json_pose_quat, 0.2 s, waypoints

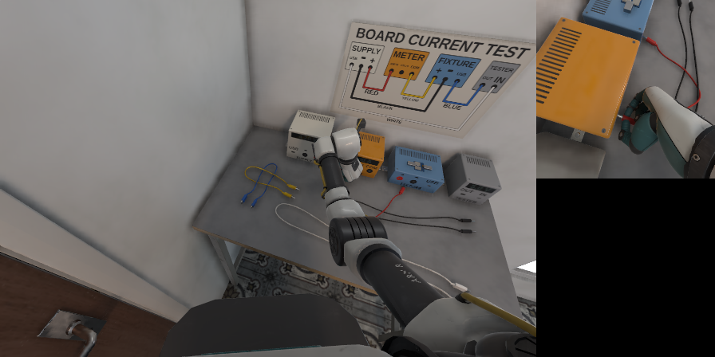R 614 -312 24, 52 20 -83, -41 -79 -46, 0, tips 16 36 106, 19 57 107, 6 45 63, -11 43 56, -22 42 51. Base. Head -3 52. Camera 65 -5 681, 62 -4 -78, -6 -100 0
{"arm": {"position": [0.614, -0.312, 0.024], "rotation": [0.180, -0.916, 0.272, -0.233], "gripper": 0.000, "thumb": [0.016, 0.036, 0.106], "index": [0.019, 0.057, 0.107], "middle": [0.006, 0.045, 0.063], "ring": [-0.011, 0.043, 0.056], "little": [-0.022, 0.042, 0.051]}, "base": [0.000, 0.000, 0.000], "head": [-0.058, 0.899]}

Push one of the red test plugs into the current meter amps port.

{"arm": {"position": [0.610, -0.311, 0.022], "rotation": [0.181, -0.917, 0.272, -0.230], "thumb": [0.016, 0.035, 0.106], "index": [0.019, 0.058, 0.107], "little": [-0.022, 0.041, 0.051]}}
